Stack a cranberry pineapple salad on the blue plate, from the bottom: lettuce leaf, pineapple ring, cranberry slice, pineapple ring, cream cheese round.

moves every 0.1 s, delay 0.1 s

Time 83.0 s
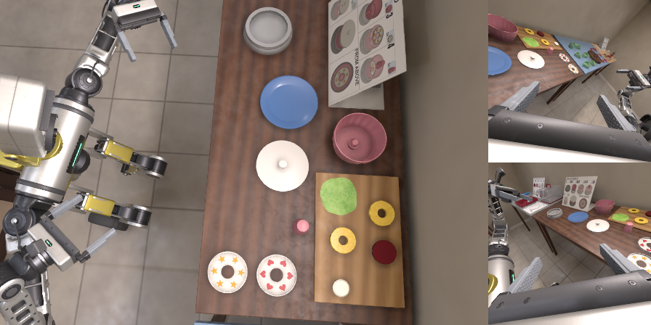C576 R413705271562543566574496433110e366742197 L442702374541537417424464446110e399746446

hold
R500498500 L500498500e500498500
R500492500e500493500 L500493500e500493500
R500485500e500485500 L500485500e500485500
R500479500e501479500 L500478500e496477501
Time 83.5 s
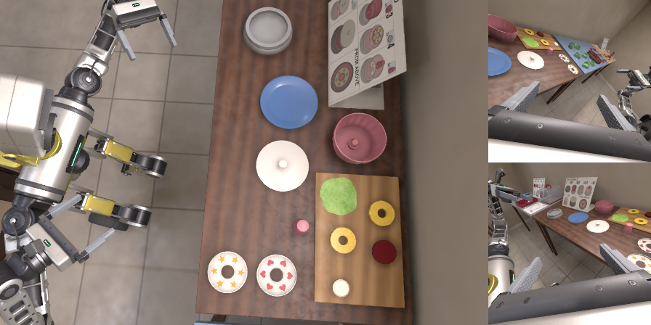C576 R413703271562543566574496433110e366740197 L442700374541537417424464446110e399744446

R500474500e503475501 L500473500e490469503
R500475500e503476501 L500474500e492470502
R500476500e502477501 L500476500e496474501
R500478500e500478500 L500479500e501479500
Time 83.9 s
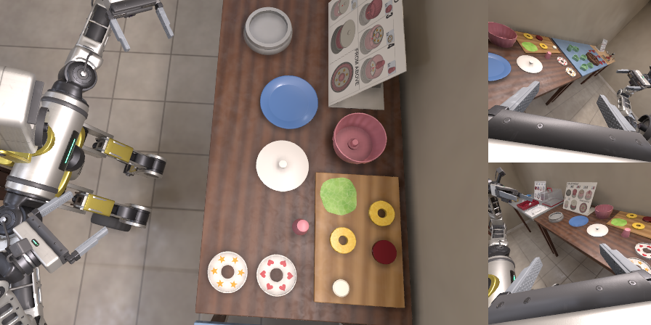C576 R413692271562543566574496433110e367731197 L442689375541537417424464446110e396732447

R500480500e499479500 L500480500e502481500
R500480500e500480500 L500479500e500479500
R500479500e500479500 L500478500e500478500
R500479500e499478500 L500479500e501480500
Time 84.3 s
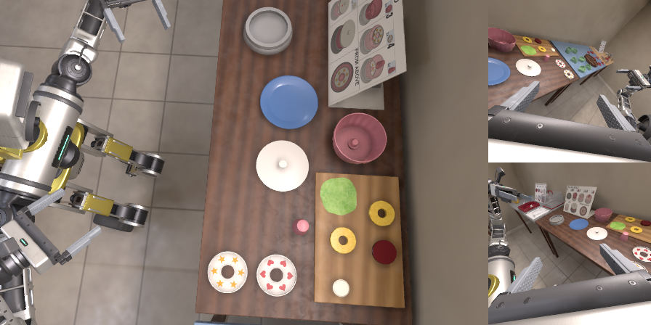C576 R413683271562543566574496433110e367721197 L442680375541537417424464446110e396723447

R500480500e499479500 L500480500e502481499
R500482500e498481499 L500482500e506485498
R500487500e495485498 L500487500e513493496
hold
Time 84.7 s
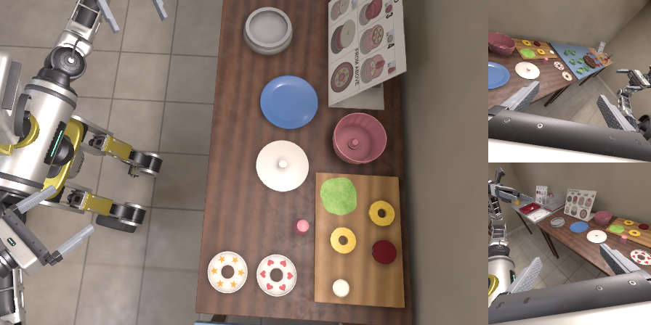C576 R413675271562543566574496433110e367713197 L442671375541537417424464446110e397715447

hold
hold
hold
hold
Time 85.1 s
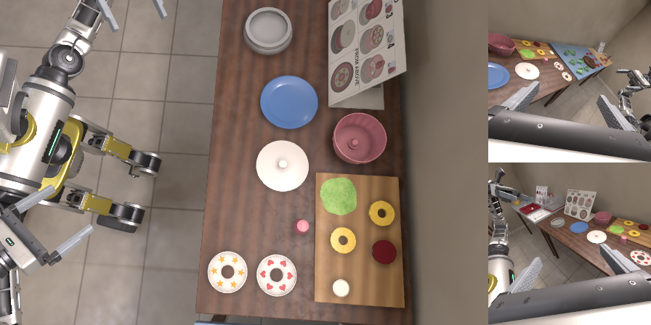C576 R413675271562543566574496433110e366711197 L442671375541537417424464446110e400715446

hold
B503500506
B508500516
B513500529
B519501540
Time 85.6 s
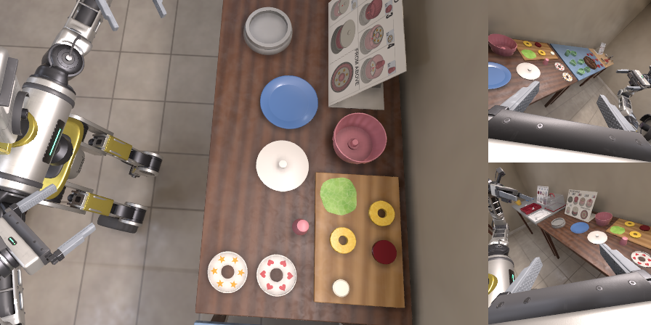C576 R416674272560543567576496435110e370711197 L442671376543537418425464445110e398715447

R501500501 B524501550
B528502559
B531502567
L499500501 B534502573
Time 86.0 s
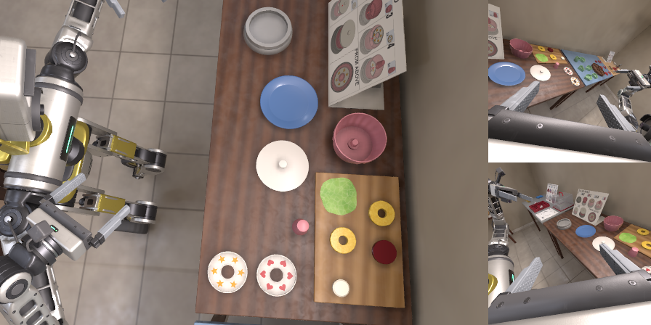C576 R432675280550543575584496446110e397711199 L444671387554537424433464435110e390715451

B536502577
B537503579
B537503579
B536503577
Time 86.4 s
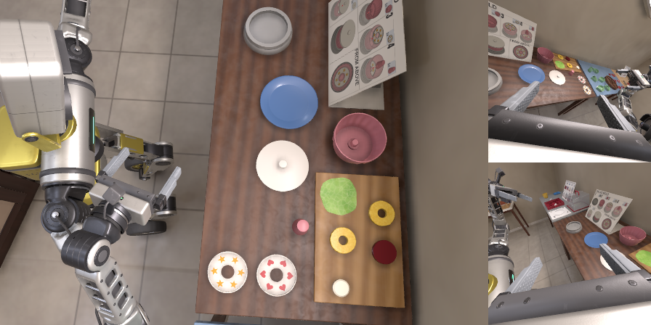C576 R456675298532543585594496467110e440711211 L442671405570537439450464421110e376715455

B534502574
B532502569
B529502563
B525502554
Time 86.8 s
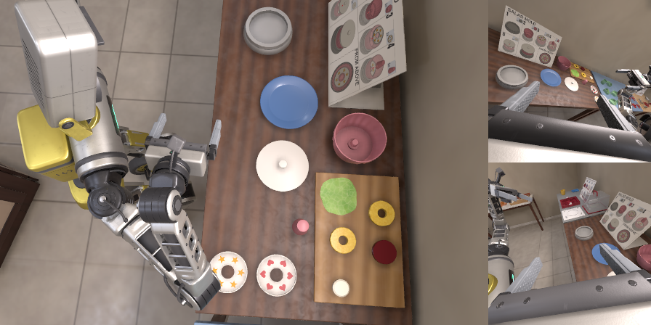C576 R474675320512543590599496488110e477711232 L437671421581537455468464412110e361715456

L500500500 B520501545
R499499499 B515500534
B510500522
B505500510
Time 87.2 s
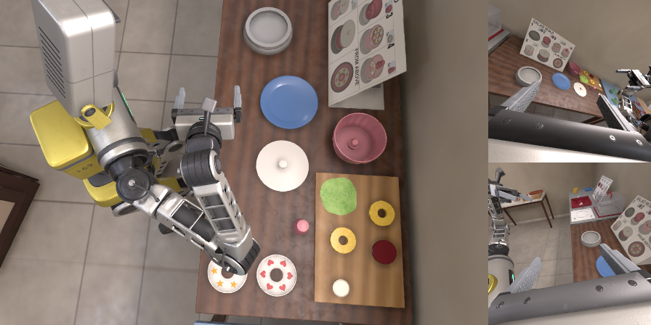C576 R482674336500543590600496502110e498711249 L432671431587537467481464409110e352715455

R499500499 L501500499
hold
R500500499
L500500501
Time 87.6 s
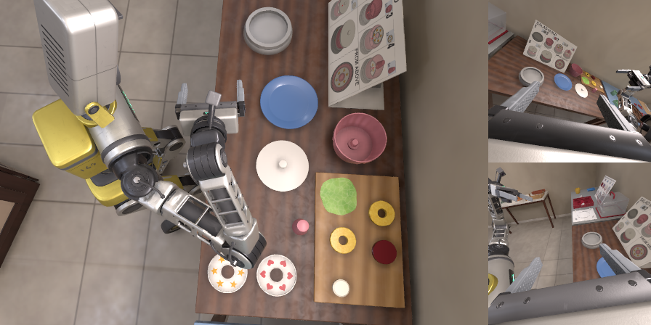C576 R483674338498543590600496504110e500711251 L431671432587537469482464408110e351715454

hold
hold
R505505498499504501460
R510510495498509502460
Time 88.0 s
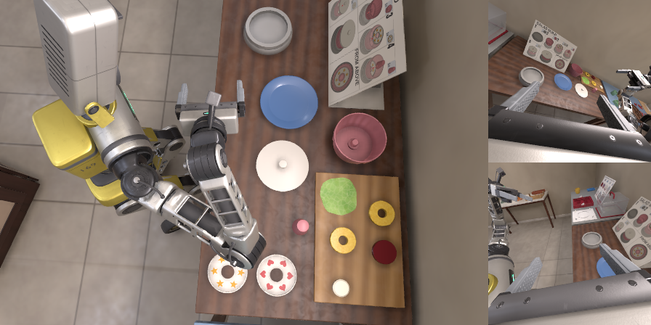C576 R483674338498543590600496504110e500711251 L431671432587537469482464408110e351715454

R515516492497511503460
R520521490497512504466
R524526487497514504500
R526528485496514504500
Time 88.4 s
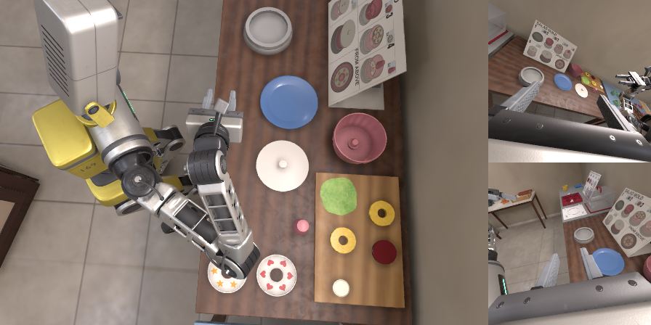C576 R489681335510546588599500489036e496713244 L431671432587537469482464408110e351715454

R527529485496515504500
R528530485496516504500
R528530484496516504500
R527530484496517504500
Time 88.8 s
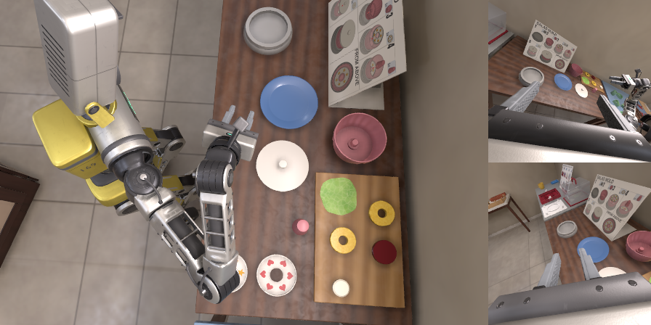C576 R501693329526552582594505467036e482714231 L432671432587537469482464408110e351715454

R528530484496518505500
R527530484496518505500
R527530483496518505500
R527530483495518505500
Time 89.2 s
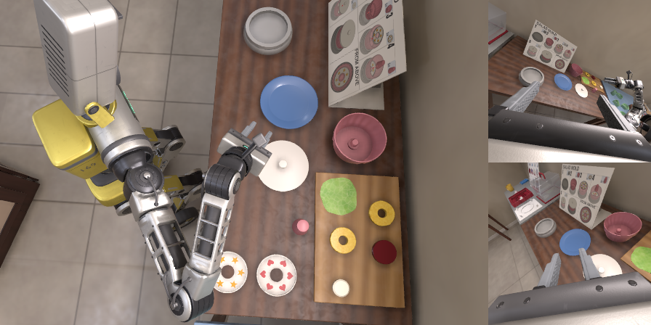C576 R513706322541559570582508444036e469707223 L431671432587537469482464408110e351715454

R527530483495518505500
R527530483496518505500
R526530482496519505500
R526529482495519505500
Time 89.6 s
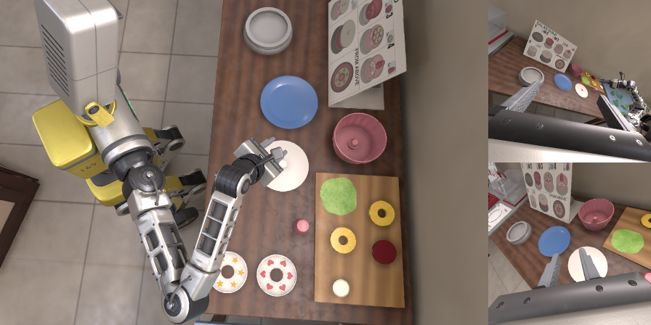C576 R524719315553566553564510424036e467705223 L432671432587537469482464408110e351715454

R526530483495518505500
R526530483496517505500
R525530483496517504500
R525530483496516504500
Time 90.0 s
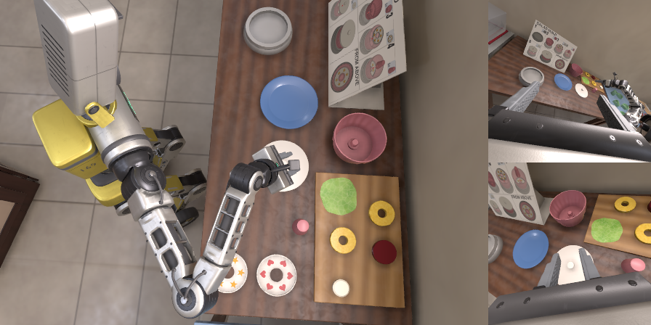C576 R535732307559573534541509409036e473709225 L432671432587537469482464408110e351715454

R524530483496516504500
R524530483496515504500
R523529484496514504500
R521529485496513504500
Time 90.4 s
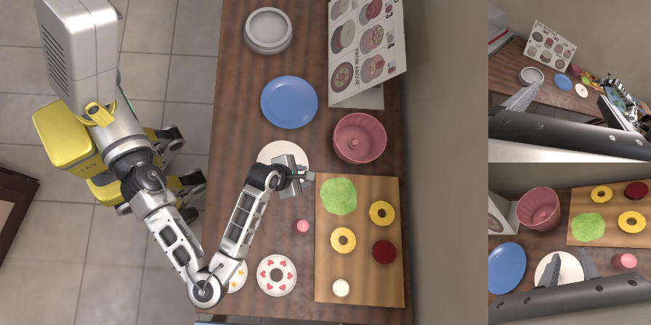C576 R546745300560578515518505402036e480717229 L431671432587537469482464408110e351715454

R518526487497512503500
R515522489497511503500e510512510
R512517492498508502500
R509512494
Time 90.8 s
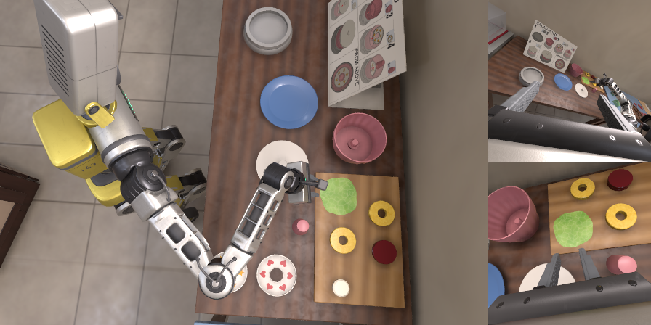C576 R554756294557582501500501400036e485724233 L431671432587537469482464408110e351715454

R504507497500502500500
hold
hold
R500500500
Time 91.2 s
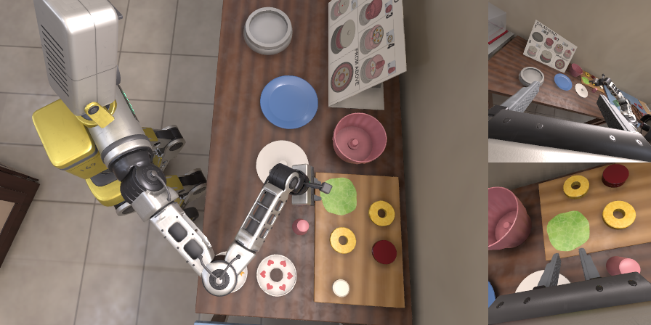C576 R556760292557582498496500400036e485725234 L431671432587537469482464408110e351715454

R502501500
R508507499
R514513499
R519520499
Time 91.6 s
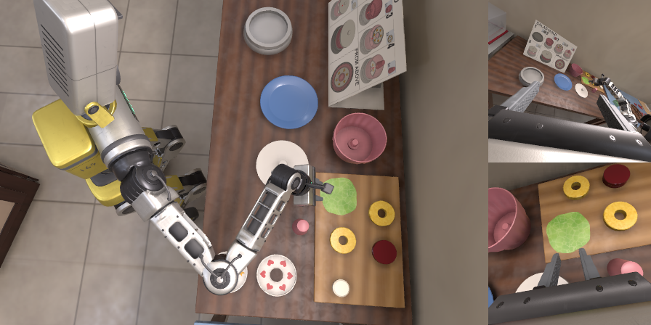C576 R558761292557582498496500400036e486726235 L431671432587537469482464408110e351715454

R522523499
R519523500
R513520500
R506516499
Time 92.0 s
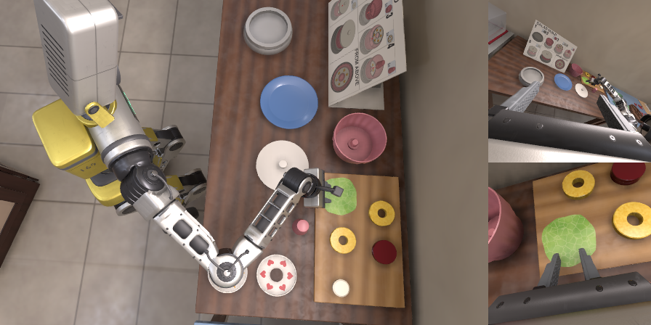C576 R567771292556583498496500400036e488731239 L432671432587537469482464408110e351715454

R502511500
R500506500
hold
hold
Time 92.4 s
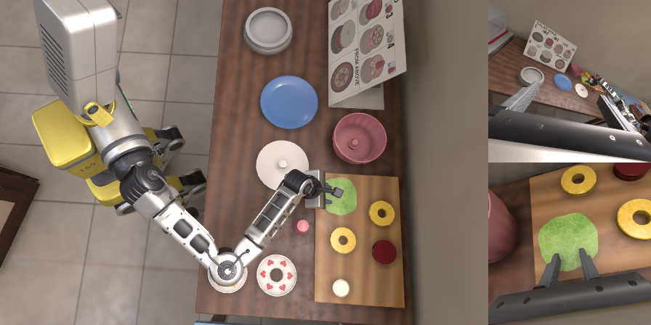C576 R568774292557582498496500400036e488733239 L431671432587537469482464408110e351715454

R500504500500500501495
hold
hold
R499504500500500501495
hold
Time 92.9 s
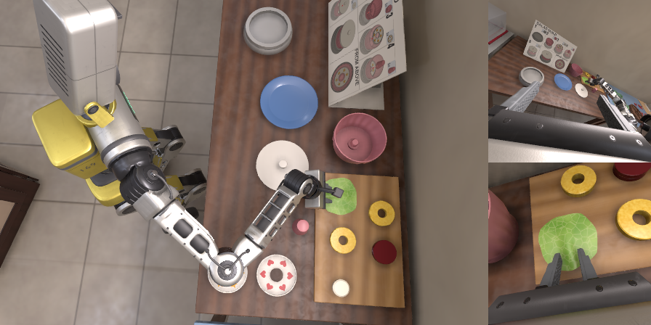C576 R568774292557582498496500400031e488733239 L431671432587537469482464408110e351715454

R499504501500500501495
hold
R500504500500499501495
hold
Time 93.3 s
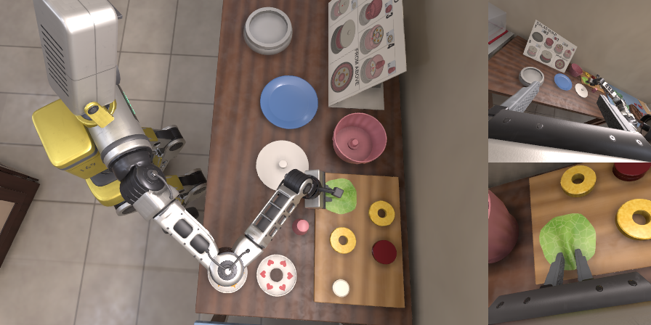C576 R568774292557582498495500400021e488733239 L431671432587537469482464408110e351715454

R500504500500500501495
hold
R499504500500500501497
hold
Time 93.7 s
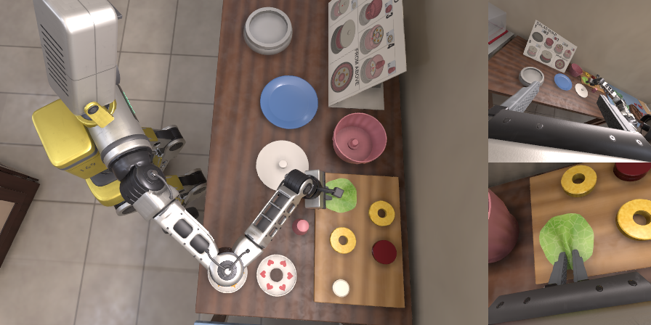C576 R568774292557582498496500400012e488733239 L431671432587537469482464408110e351715454

R499504500500500501497
hold
R500504501500500501497
hold
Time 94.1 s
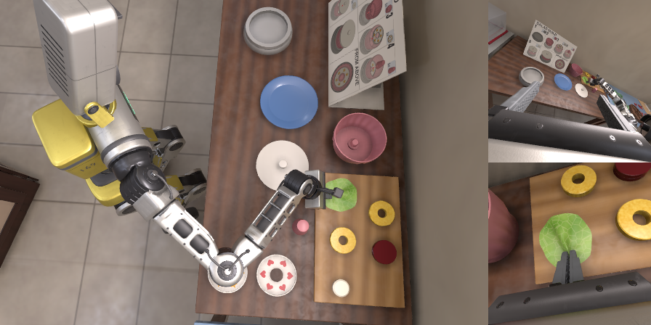C576 R568774292557582498496500400003e488733239 L431671432587537469482464408110e351715454

hold
R499503500500500500505
R499497500
R499489501500500501500
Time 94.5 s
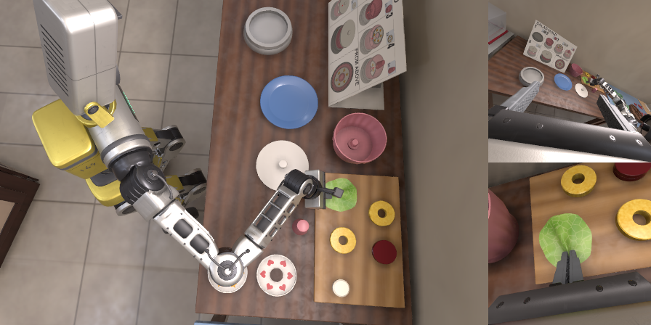C576 R568774292557582498496500400003e488733239 L431671432587537469482464408110e351715454

R500476502
R499470503
R497473507
R496481509
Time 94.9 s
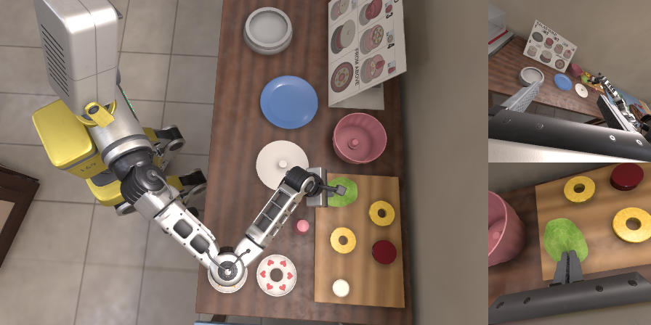C576 R567766292557582498496500400003e489731240 L431671432587537469482464408110e351715454

R497490507
hold
hold
hold
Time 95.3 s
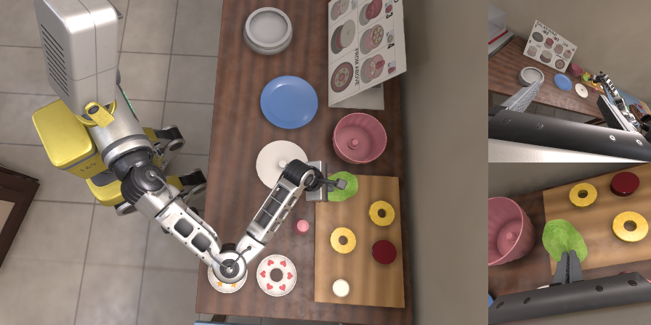C576 R566760295557582498496500400003e491731241 L431671432587537469482464408110e351715454

hold
hold
hold
R490497507500497500500
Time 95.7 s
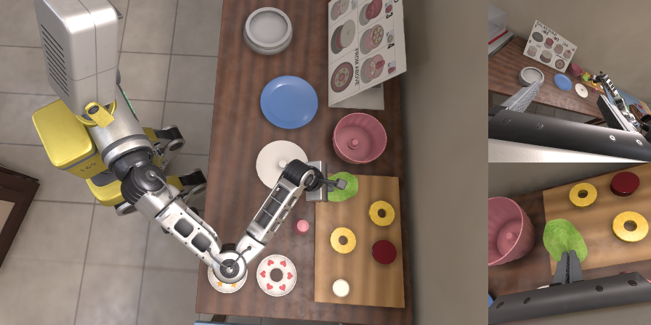C576 R566760295557582498496500400003e491731241 L431671432587537469482464408110e351715454

R479494516500494500500
R470492525500492500500
R465492533500490500500
R463492539500489500500
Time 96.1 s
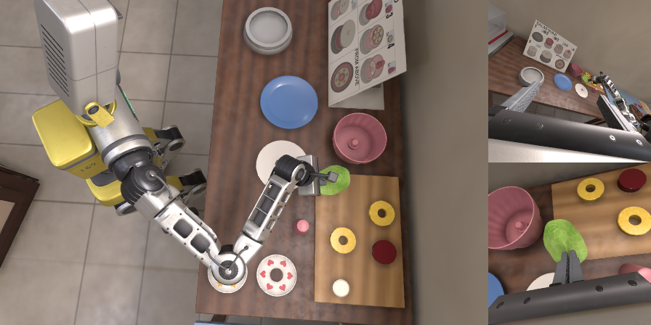C576 R558758301557582502503500400003e490730241 L431671432587537469482464408110e351715454

R463493543500489501500
R466496547500489501500
R470499549500488500500
R475500552500488500500
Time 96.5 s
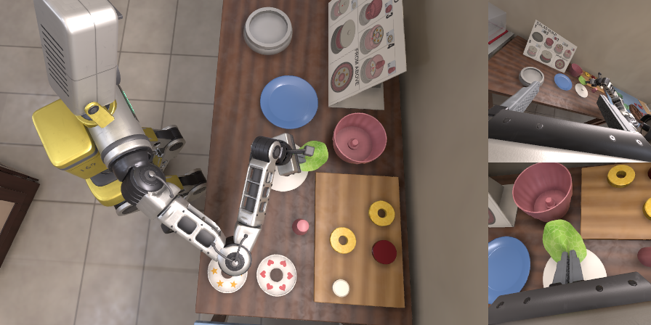C576 R543755319555583511519500402003e495734248 L431671432587537469482464408110e351715454

R479501554500488500500
R484501555500488500500
R487502556501488500500
R491505556501489500500
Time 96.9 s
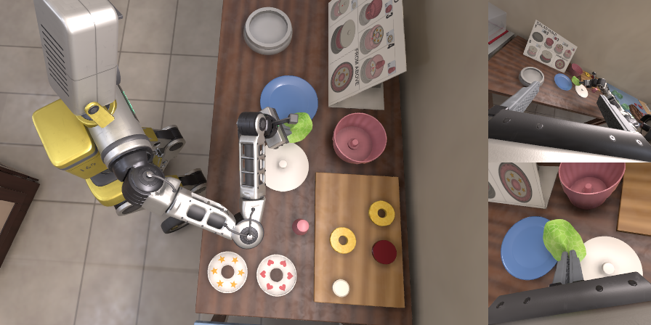C576 R534756342553582520536500407003e502740265 L432671432587537469482464408110e351715454

R495510554500490500500
R498522544500491500500
R500533531501492500500
R500537516501495500500
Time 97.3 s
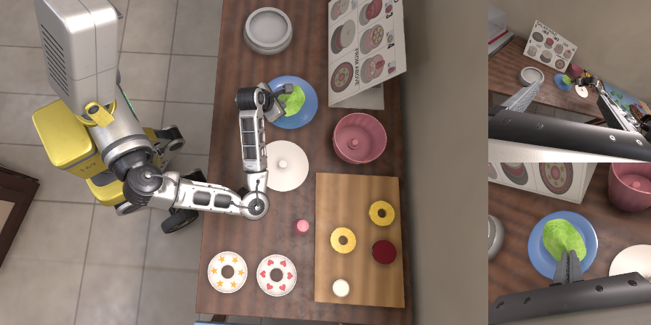C576 R531760364549583528550500413003e505744283 L431671432587537469482464408110e351715454

R500533505
R500525500
R501517498
R501508499
